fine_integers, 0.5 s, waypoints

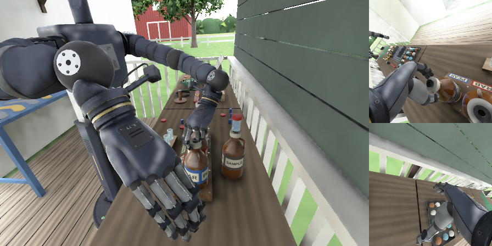R 631 -441 347, 0 0 -100, 95 -30 0, 96, tips 15 -26 115, 21 120 115, 4 120 116, -13 121 113, -28 116 93. L 574 -130 232, 0 0 -100, 36 93 0, 49, tips 15 -14 124, 24 -78 125, 6 -79 125, -10 -40 61, -22 -40 55. Base. Camera 753 -597 583, -37 80 -48, 92 39 -6
63084,-44076,34683,-25329,-18562,-56,9600,1473,-2594,11500,2117,12012,11501,388,12016,11648,-1262,12098,11293,-2805,11603,9331,57419,-12981,23164,5706,30891,-47,4910,1507,-1450,12415,2391,-7813,12520,626,-7907,12512,-987,-4027,6117,-2202,-3986,5495,0,0,0

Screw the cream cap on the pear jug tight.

63074,-44049,34703,-25335,-18565,-56,9600,1468,-2610,11490,2112,12015,11497,393,12018,11643,-1257,12115,11285,-2826,11738,9252,57422,-12965,23158,-362,31411,3,4958,1506,-1443,12415,2403,-7912,12520,622,-7897,12509,-985,-4021,6419,-2085,-3869,5862,3,0,5
